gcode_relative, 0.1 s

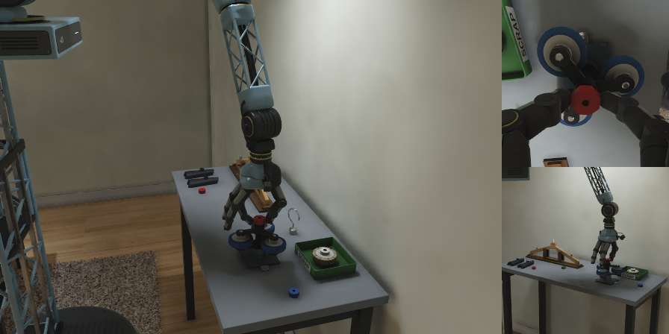R 672 -196 137, 0 0 -100, -100 5 0, 31, tips 0 -28 175, 30 95 176, 0 26 178, -30 95 176. Camera 448 -1281 743, 17 91 -38, 98 -18 1

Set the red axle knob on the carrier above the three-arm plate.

G91 G1 X0.0 Y0.0 Z-0.5 A0.0 B0.0 C4.8 S31.5
M100 (thumb) 0.0 -1.0 0.0
M100 (middle) 0.0 1.0 0.1
